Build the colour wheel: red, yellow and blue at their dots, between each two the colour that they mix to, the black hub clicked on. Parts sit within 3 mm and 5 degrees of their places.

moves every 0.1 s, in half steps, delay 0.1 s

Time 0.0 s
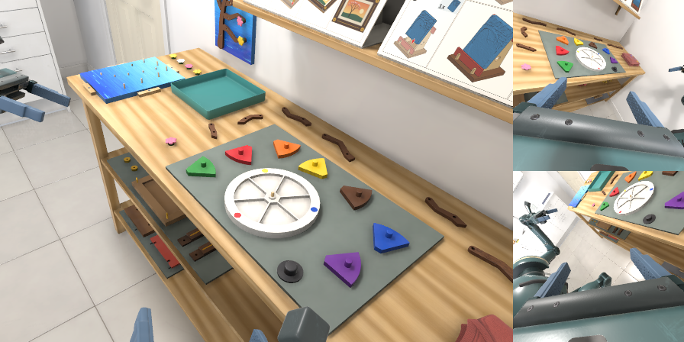C538 R489592301472549582591541506110e496621207 L406597417593536493503473404110e333645398

hold
B503501500
B512505500
B524510500
B537514500
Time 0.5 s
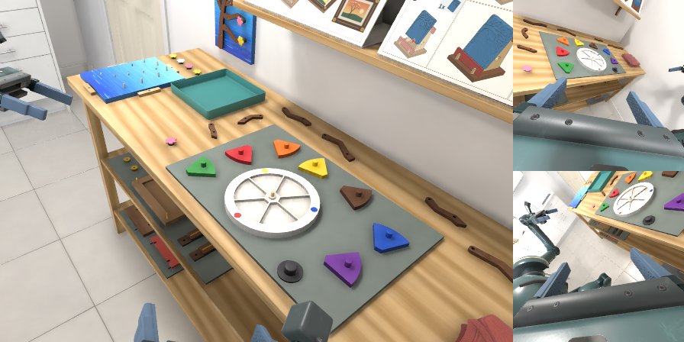C538 R490592304472549583591541506110e497621208 L408597419593536493503473404110e334645399

B547518500
B555521500
B559523500
B561523500
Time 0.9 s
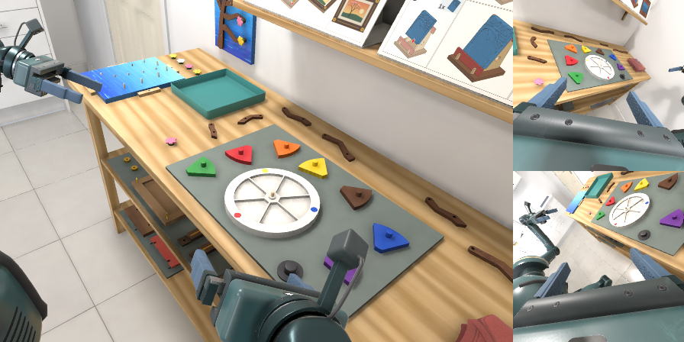C538 R502592323472549583591541506110e507621225 L419597438593536493503473404110e344645416

B561523500
B558522500
B552521500
B544517500
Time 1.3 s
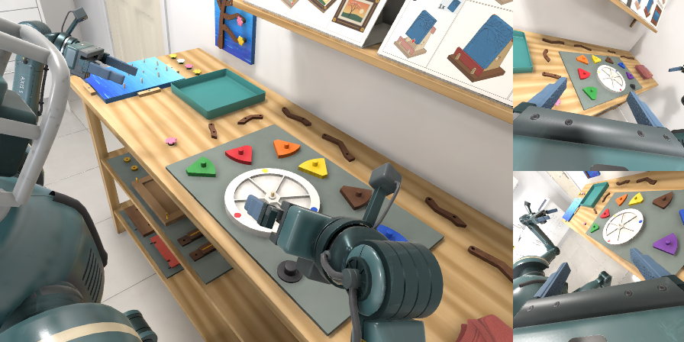C538 R516592346472549582591541506110e521621248 L433597461593536493503473404110e359645439

B533513500
B521508500
B509504500
hold
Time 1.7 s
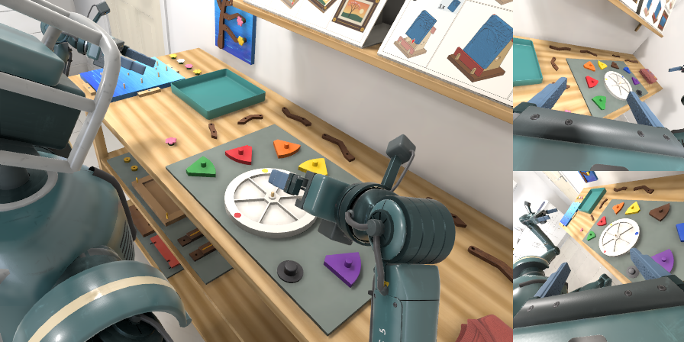C538 R523592358472549582591541506110e530621262 L440597473593536493503473404110e367645453

hold
hold
hold
hold
L516502497500498503500
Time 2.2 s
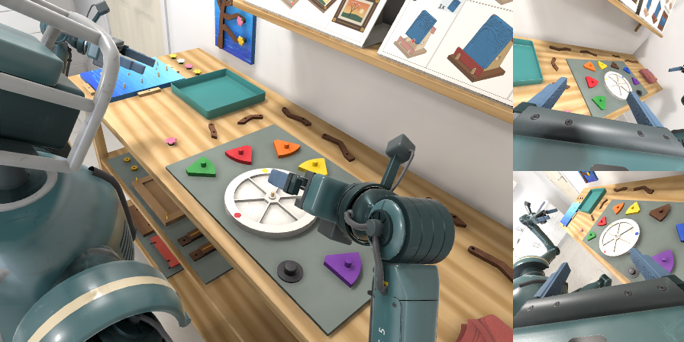C538 R523592357472549582591541506110e530621263 L440597472593536493503473404110e367645454

L536508493500496506460
L563520489500490516460
L581530484501486523460
L584536485501484526460
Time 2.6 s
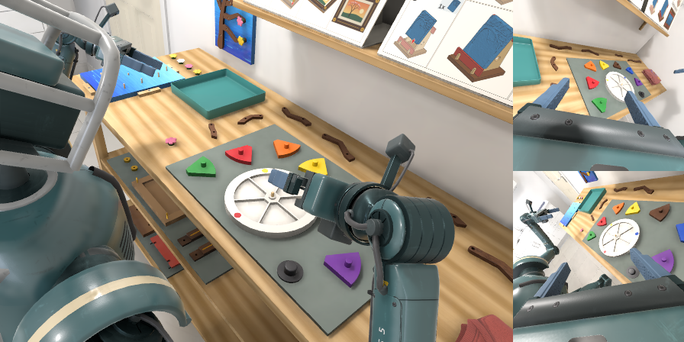C538 R523592357472549582591541506110e530621263 L447599471591541496508473404097e366642455

L579538486499482527460e496428529
L572542486498480528461e537450534
L572546486499480530500e575474536
L574548485500480531500e599488534
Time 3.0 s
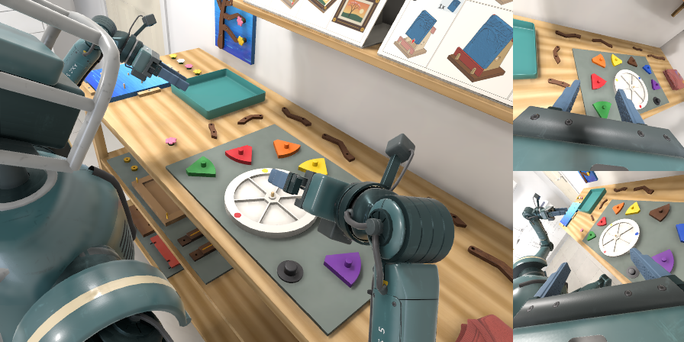C538 R523592357472549582591541506110e530621263 L464608468581558506525476406061e367629461

L574552485500478531500e613494526
L574556485500478534500
L574560485500478534500
L572562484500480534500e599480503
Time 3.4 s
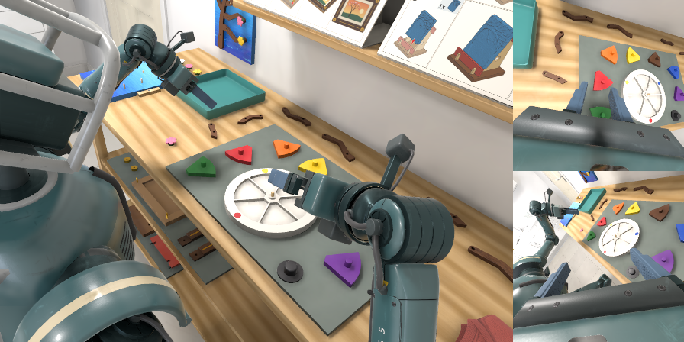C538 R523592357472549582591541506110e530621263 L479619465564575517543484411040e390628467

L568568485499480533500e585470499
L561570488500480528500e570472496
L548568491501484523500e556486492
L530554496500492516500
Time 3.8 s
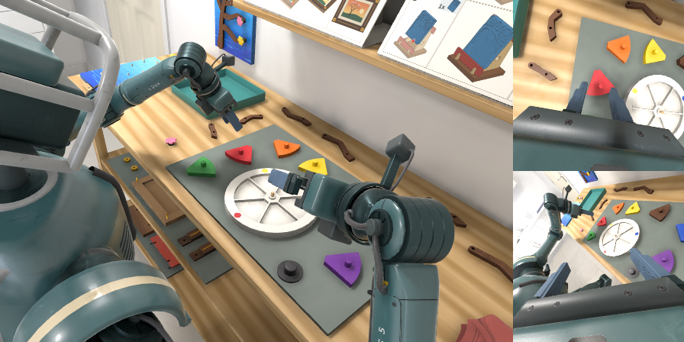C538 R523592357472549582591541506110e530621263 L493633462541588525559495419040e409623467

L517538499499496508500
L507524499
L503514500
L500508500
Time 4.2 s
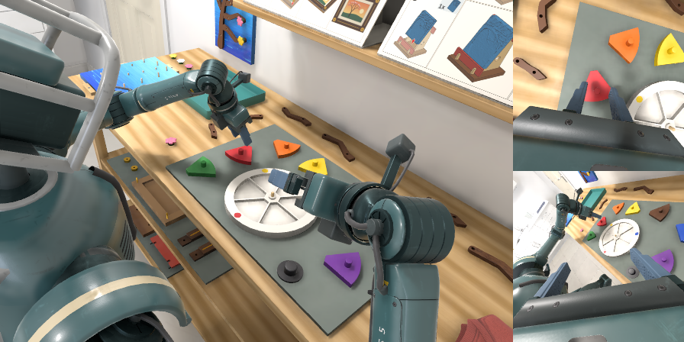C538 R523592357472549582591541506110e530621263 L498641462533590527562500422040e415624465

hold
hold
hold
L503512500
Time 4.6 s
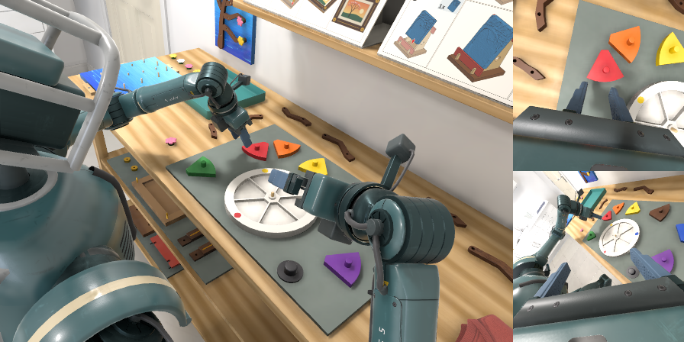C538 R523592357472549582591541506110e530621263 L498642462534590527562500422040e414624465

L506524500
L506532500
L503530500
L500522500
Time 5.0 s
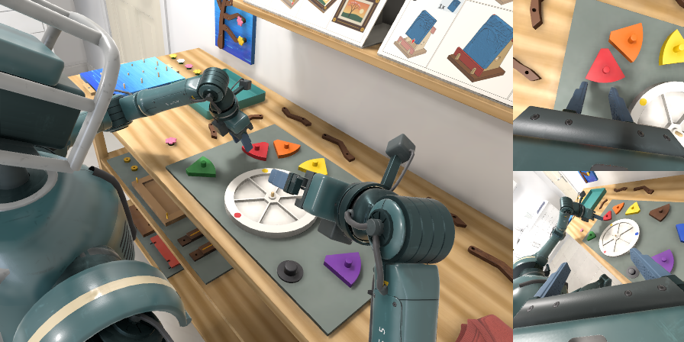C538 R523592357472549582591541506110e530621263 L499646462534590526562500422040e414626465

L500516500500500500460
L500510500
L500506500
L500502500
